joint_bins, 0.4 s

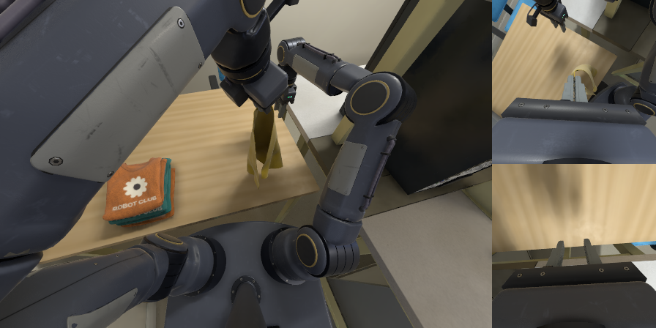R joints -1 41 14 62 -29 83 -83, 580 -191 117, 0 1 -100, 98 17 0, 38. L joints 63 -24 103 80 5 77 -15, 320 -60 365, 41 -27 -87, -78 -60 -18, 2. Torso joints 386. Base. Head -5 58. Camera 41 -7 585, 53 -4 -85, -9 -100 0

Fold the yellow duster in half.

127 128 128 128 128 128 129 89 127 129 127 129 127 128 128 0 128 128 128 128 128 128
